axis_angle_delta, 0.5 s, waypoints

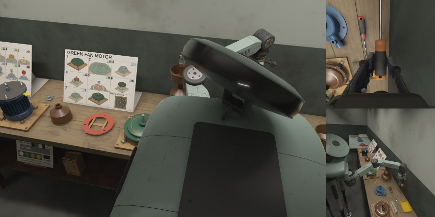R 818 -138 218, 14 -1 -99, 99 -3 14, 31. Base. Camera -297 66 934, 74 16 -65, 22 -98 1

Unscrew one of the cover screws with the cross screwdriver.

position: -6.6 5.7 6.6; rotation: -0.72 -0.56 0.42 8.5; gripper: 2.7
base: 0.0 0.0 0.0
